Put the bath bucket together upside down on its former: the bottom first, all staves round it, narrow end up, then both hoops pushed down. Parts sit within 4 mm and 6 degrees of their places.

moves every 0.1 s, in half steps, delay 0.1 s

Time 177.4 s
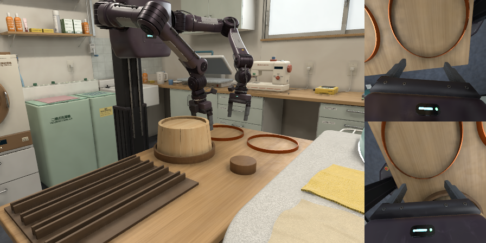C514 R524584542512599510561501421100e476468493 L571584579487599490439500579100e567463639

hold
hold
R500518500e497526503 L497518499502500499500
R503538501e495548508 L497538497
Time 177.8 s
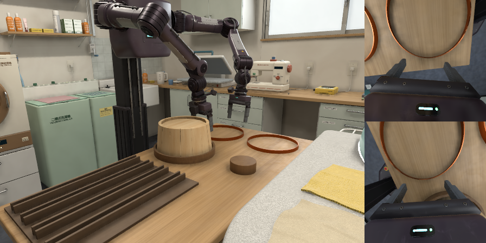C514 R524585543512599510561500421100e476468494 L571585579488599490439500579100e567464639

R500544500e495544510 L497542497
R501536502499500498500 L497534499
R502526506 L493524498
R505514507 L490514495
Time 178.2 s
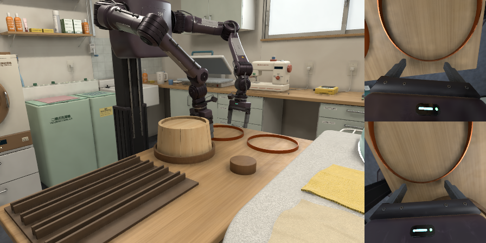C514 R524594543512599510561500421100e475477495 L571593579488599491439499579100e567469634

R505506507 L486506492
R507500508 L486500491
R507498508
L488498492
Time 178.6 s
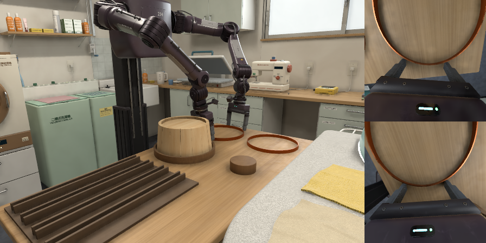C514 R525596544512599509561500421100e476478498 L570596578489599492439500579101e567470633

hold
hold
R507482508 L488480492
R507460508 L488460492
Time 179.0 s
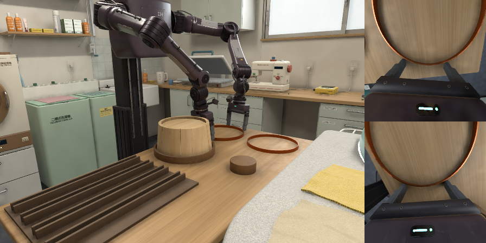C514 R525595544511599509561500421100e476478498 L570595578489599492439500579101e567470633

R507434506 L488436490
R504418505 L483418489
R496408495 L475408480
R490404485 L467406470
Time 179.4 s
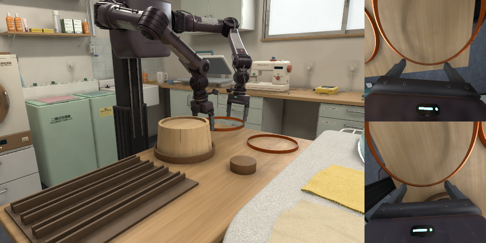C514 R525581543511599508561499421100e475471494 L569581577489599492439500579101e568463638

R484404476503498497500 L462406461497500503500
R479410467 L457412454497498503500
R469432454505496496500 L445436442e502476467
R459458439505496496500e432462451 L434460429497498503500e506484444
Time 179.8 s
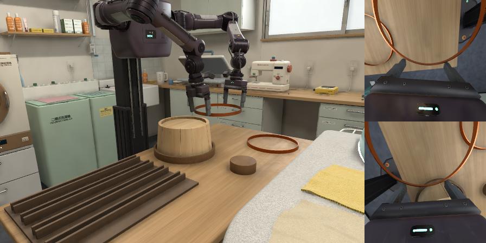C514 R519563535511599508562499421101e468458485 L563562570490599492437500578101e568456640

R451478429505496496500e424472454 L426478419497496503500
R448490426503496497500 L423492416
R448496426503496497500 L423498416497498503500
R449496428503496497500 L423498418497496503500
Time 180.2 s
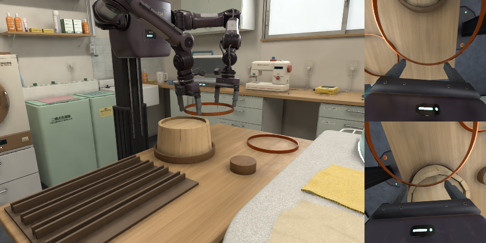C514 R507560518511599508565499424101e452451475 L550559554490599492435499576101e568454626

R449496428503496497500e411504474 L423496418
R447496428503496497500e406508478 L423496418495498504500
R447496428503496497500e402516484 L423496416494496502500
R449496428503496497500e409518492 L425496417494496502500
